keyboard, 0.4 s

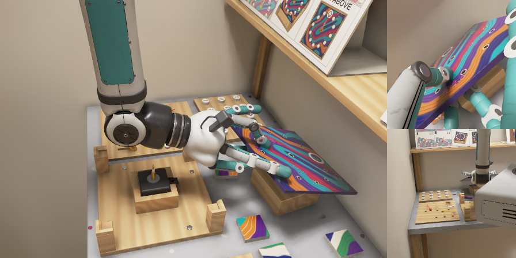R 147 388 474, 96 27 9, -27 96 -3, 2, tips 0 -10 145, 94 -30 144, 6 5 144, -5 7 143, -89 -29 145. Base. Camera 510, 3 59 80, 100 -5 0

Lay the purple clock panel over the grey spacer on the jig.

> a1 r40 l1 z6
